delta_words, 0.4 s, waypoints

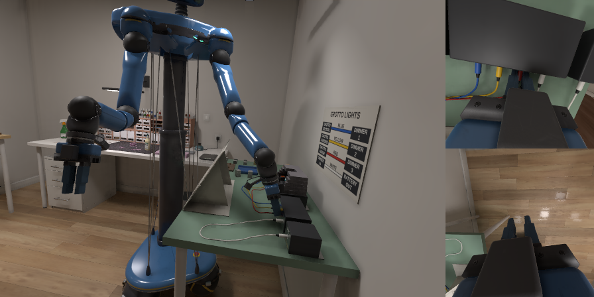R -383 243 507, 3 95 -33, -100 2 -2, 22. L 245 381 727, 33 94 -5, -14 0 -99, 11. Base. Camera 422, 2 20 98, 100 -8 0

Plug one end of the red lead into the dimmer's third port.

R right 0 L left 1 up 1 tipaway 0 open 11 B500500500
